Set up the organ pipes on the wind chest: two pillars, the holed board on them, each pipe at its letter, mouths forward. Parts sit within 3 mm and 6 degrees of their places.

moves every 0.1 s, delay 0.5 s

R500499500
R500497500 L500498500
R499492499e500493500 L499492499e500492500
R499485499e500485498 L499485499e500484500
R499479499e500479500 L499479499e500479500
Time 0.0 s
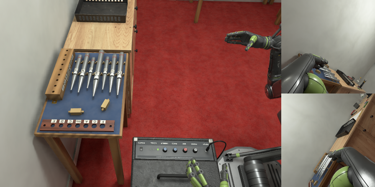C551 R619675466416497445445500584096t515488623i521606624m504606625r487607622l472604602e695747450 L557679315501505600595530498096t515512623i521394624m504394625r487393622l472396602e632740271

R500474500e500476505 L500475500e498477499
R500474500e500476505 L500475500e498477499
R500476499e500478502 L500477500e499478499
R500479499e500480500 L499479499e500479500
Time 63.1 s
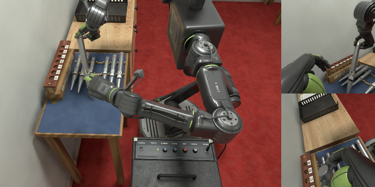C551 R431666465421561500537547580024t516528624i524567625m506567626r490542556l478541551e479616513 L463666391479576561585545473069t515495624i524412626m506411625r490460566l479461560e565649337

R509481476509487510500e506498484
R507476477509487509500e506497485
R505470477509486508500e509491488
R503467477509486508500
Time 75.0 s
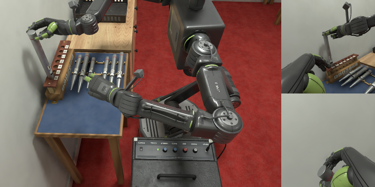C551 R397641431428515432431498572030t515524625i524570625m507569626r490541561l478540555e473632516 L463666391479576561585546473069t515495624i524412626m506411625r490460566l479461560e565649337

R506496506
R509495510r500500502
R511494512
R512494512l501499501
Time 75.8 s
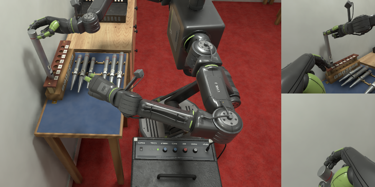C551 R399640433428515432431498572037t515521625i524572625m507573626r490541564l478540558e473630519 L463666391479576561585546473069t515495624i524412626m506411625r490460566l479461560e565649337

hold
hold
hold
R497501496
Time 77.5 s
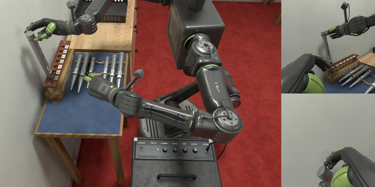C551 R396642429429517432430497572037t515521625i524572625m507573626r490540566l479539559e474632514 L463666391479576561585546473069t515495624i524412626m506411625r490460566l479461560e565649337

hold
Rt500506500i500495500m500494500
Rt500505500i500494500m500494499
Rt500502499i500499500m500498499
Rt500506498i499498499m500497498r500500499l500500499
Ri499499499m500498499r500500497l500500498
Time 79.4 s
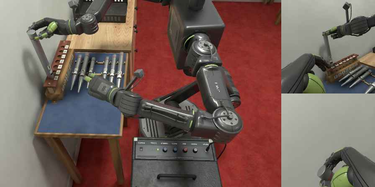C551 R397641431428515432431498572026t515526625i523567625m507567625r490541561l479540555e473632517 L463666391479576561585546473069t515495624i524412626m506411625r490460566l479461560e565649337

Rt500496500i500504500m500504500
Rt500495500i500506500m500506500r500500501l500500501
Rt500497500i500504500r500500502l500500502
Rr500499503
Rr500500502l500500502
R502498502r500500502
R503498504r500500502
R506496507l500499501
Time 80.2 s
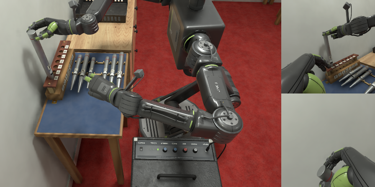C551 R397642431428515432431498572034t515522625i524571625m507571626r491541561l478540556e473632517 L463666391479576561585546473069t515495624i524412626m506411625r490460566l479461560e565649337

R509495510l501499501
R511494512
R512494512t500501499
R509495510
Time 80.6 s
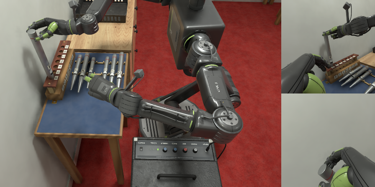C551 R397642431428515432431498572037t515520625i524573625m507573626r491540564l478540558e473632517 L463666391479576561585546473069t515495624i524412626m506411625r490460566l479461560e565649337

hold
hold
R501499501
hold
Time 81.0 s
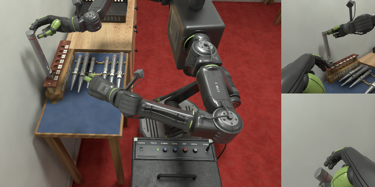C551 R401640435428515432431498572038t515520625i524573625m507573626r491540566l479539559e473630523 L463666391479576561585546473069t515495624i524412626m506411625r490460566l479461560e565649337

R497500499
R491503493500500499500
R488504490
R490503491500500499500m500499499
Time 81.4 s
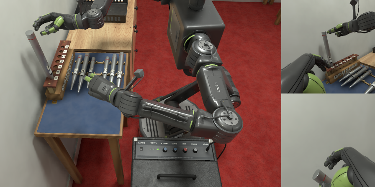C551 R402639437428515432431498572037t515521624i524573625m507573626r491540566l479539559e473629524 L463666391479576561585546473069t515495624i524412626m506411625r490460566l479461560e565649337

R493502493
R494501494
R495500496
hold
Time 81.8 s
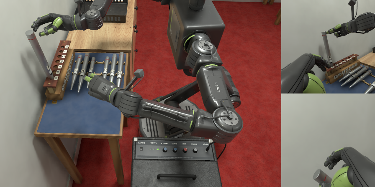C551 R400640435428516432431499572037t515521624i524573625m507573626r491540566l479539559e473630522 L463666391479576561585546473069t515495624i524412626m506411625r490460566l479461560e565649337

hold
hold
hold
Rt500504500i500495500m500496500
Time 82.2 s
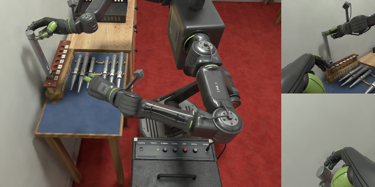C551 R396641431428517432431499572036t515521624i524573625m507572625r491540566l479539559e473632516 L463666391479576561585545473069t515495624i524412626m506411625r490460566l479461560e565649337

hold
Ri500495500m500496500
Rt500503500i500495500m500496500
Rt500503500i500495500m500496500
Rt500498500i500499500m500495500
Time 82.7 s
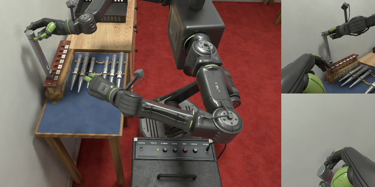C551 R395642431428517432431499572036t515521624i524573625m507572625r491540566l479539559e473632515 L463666391479576561585546473069t515495624i524412626m506411625r490460566l479461560e565649337

Rt500503499i500499499m500500499
Rt501505499i500499499r499500498l500500498
Rt501507499i500497499m499500499r500500497
R502498502500499500500t501505500l500500497
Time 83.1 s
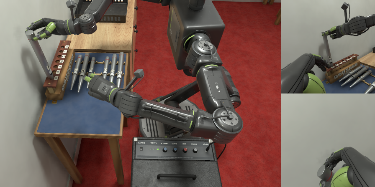C551 R395642430428517432431499572027t515525624i524567626m507567625r491540566l479539559e473632515 L463666391479576561585546473069t515495624i524412626m506411625r490460566l479461560e565649337

R504497503500499501500t500504500r500500497
R505498503500499502500m500498500l500501498
R504499502r499501498
R503500502500499501500
hold
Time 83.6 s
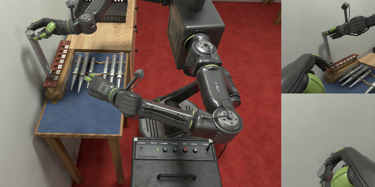C551 R395642430429517432431499572027t515525624i524566625m506567625r490540564l479539557e473632515 L463666391479576561585546473069t515495624i524412626m506411625r490460566l479461560e565649337

hold
hold
Rt500502500i500499500m500499500
Rt499500500i499500500m500499500
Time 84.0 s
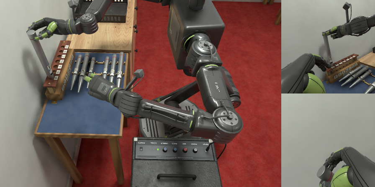C551 R397642431429515431430498571027t515525625i524566625m506566625r490541561l479540555e473632517 L463666391479576561585546473069t515495624i524412626m506411625r490460566l479461560e565649337

Rt500498500i500502500m500502500
Rt500496500i500504500m500505500
Rt500496500i501504500
Rt500498500i500504500m500504500r500500501l500500501
Rr500500502l500500502
hold
R502498502r500500502l500500502
R503497504t500501500r500500502
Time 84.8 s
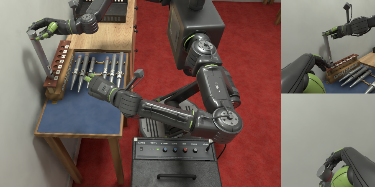C551 R397642431430515431430498571034t515521625i524570625m506570625r490541561l478540555e473632518 L463666391479576561585545473069t515495624i524412626m506411625r490460566l479461560e565649337

R506496507r500500502
R509494510r500500502l501500501
R511493512
R511494513
R509496510l500499501
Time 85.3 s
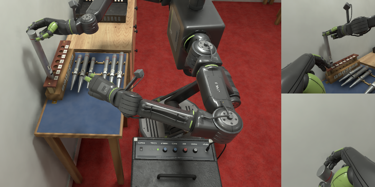C551 R397642431430515431429498571037t515520625i524572625m506572625r490541563l478540557e473632518 L463666391479576561585546473069t515495624i524412626m506411625r490460566l479461560e565649337

hold
hold
hold
R507504506497502497500t500503500i500497500m500497500
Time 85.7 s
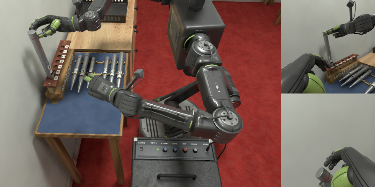C551 R400640435430515431430498571036t515521625i524572625m506572625r490541566l479540558e473630522 L463666391479576561585546473069t515495624i524412626m506411625r490460566l479461560e565649337

R515509511495505493500t500505499i500498500m500498500
R520514514493508490500t500503500i500498500m500498500
R523516516491510489500t500505499i500498500m500499500r500500499l501500499
R524518517491510488500t500499500i500499500r500499500l501500500
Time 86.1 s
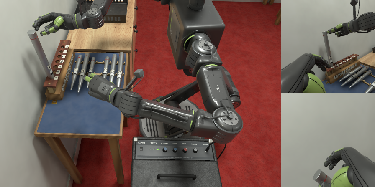C551 R402639437430515431430498571036t515521625i524572625m506572625r490541566l478539559e473630525 L463666391479576561585546473069t515495624i524412626m506411625r490460566l479461560e565649337

R524518517491510488500t500499500
R525518517490510488500r500500501
R525518517490510488500e500501503
R524517517491510487500e501495503
